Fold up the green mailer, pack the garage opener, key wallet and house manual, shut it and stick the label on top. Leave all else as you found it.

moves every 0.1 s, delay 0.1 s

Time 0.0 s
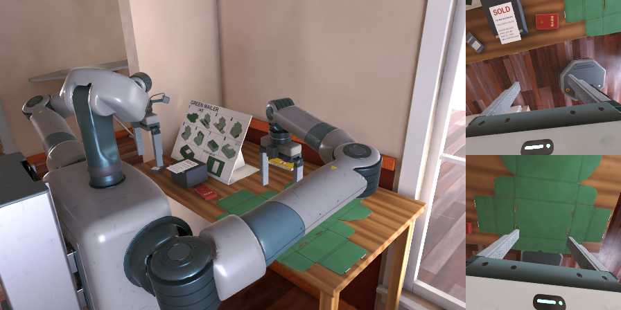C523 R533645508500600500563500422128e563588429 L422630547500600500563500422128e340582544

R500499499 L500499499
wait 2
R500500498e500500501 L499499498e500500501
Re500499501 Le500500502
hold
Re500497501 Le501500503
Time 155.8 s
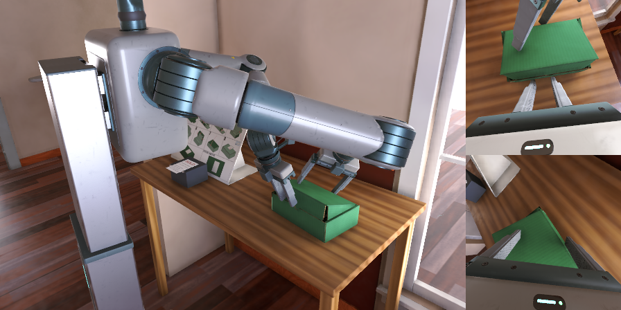C523 R567658535466585541592539494120e575572428 L537655509534593514555493417040e510561579

R498517499 L469493504479506502500
R498518499 L470494505478506502500
R498517499 L470494505478506502500
R498515499 L470494505478506503500
R498511499 L470493505478506503500
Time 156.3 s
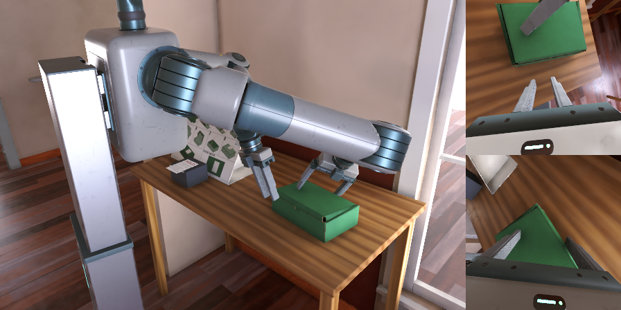C523 R567664535467585540592539494120e574576429 L523652512530594481549468419040e494563605

R499504499 L470493506477506503500e445501551
R502492502 L469493507477505502500e444499546
R506478504 L466493508477505501500e443497542
R506464503499502499500 L463493510478504500500
R504457499497505498500 L459493513478502500500
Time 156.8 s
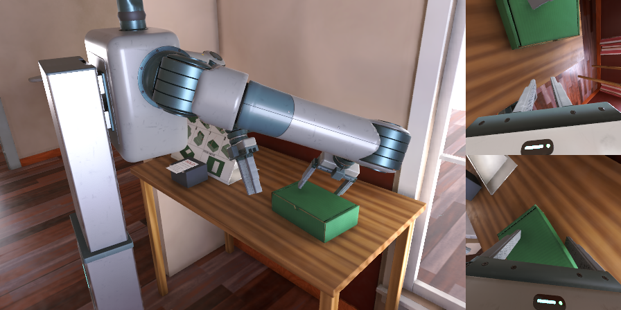C523 R569660536467586540592538493119e575573430 L510650516523582448544443430040e469563626

R503462494494509498500e509468497 L455493517478499498500
R504471491491514497500e508469500 L451493521478497496500
R505480488489516497500 L448495526480494494500
R505485488488517496500 L447497529482492493500
R506486487488517496500 L448499532486488492500
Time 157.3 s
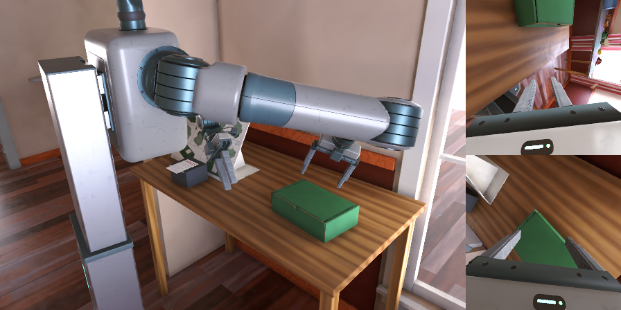C523 R571647532478592533590532470119e579560428 L489647527531560426543422455040e432563640

R506487487488518496500 L449501533489486491500
R506487487488518497500 L450503534492484491500
R505487486488517497500 L451504535494483490500
R505487487489517497500 L453504535496481490500
R505487486489517496500e502480512 L455505535498481491500
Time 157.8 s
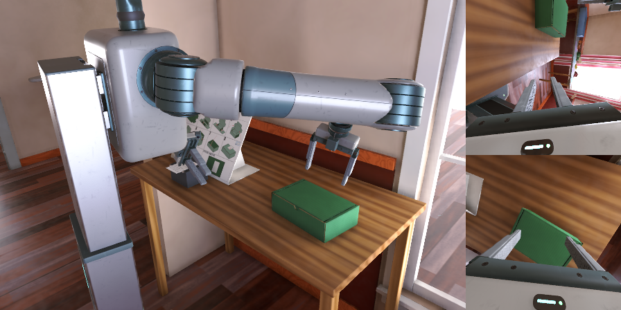C523 R574641526491597520579520442119e580551431 L467648543557544430539411476040e387563638

R504487486489517496500 L457506536499480491500
R505486486488517496500 L458506536500479491500
R505487486488517497500 L459506537501479491500
R505487486489516497500 L459505537501479492500e484496492
R504490490492512498500 L458505537501479491500
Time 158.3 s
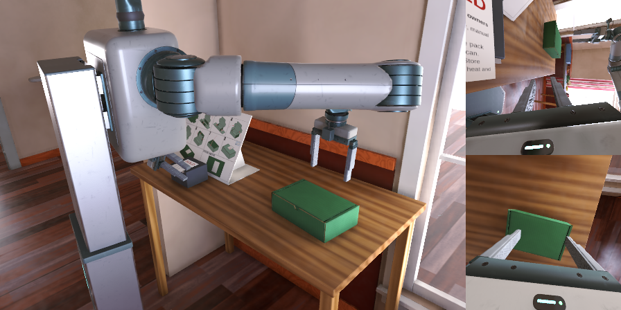C523 R576636521499600504561504421119e581543436 L449651561581534452532406489040e368558632

R501495494 L458505536501479491500
L457506536501479491500
L457505536501478491500
R500499498 L457505536501478491500
L458505536500479491500
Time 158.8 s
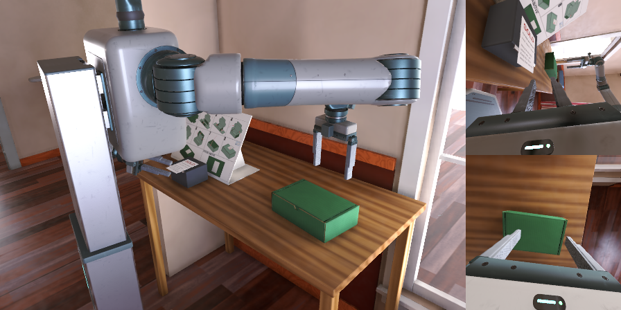C523 R576635519500600500557500418119e581542438 L430654578596522481522402497040e366564630

L466506535500480491500
L479508531500482492500
L500509522500487495500e500522492
L519508511500493497500
L528506504
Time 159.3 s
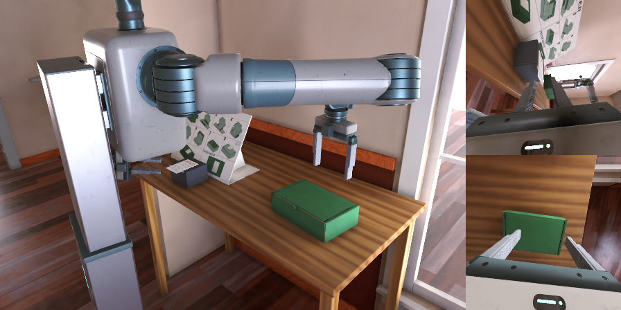C523 R576635519500600500557500418119e581542438 L423658591599512504512401500040e366575627

L528504501
L519502500
hold
hold
hold
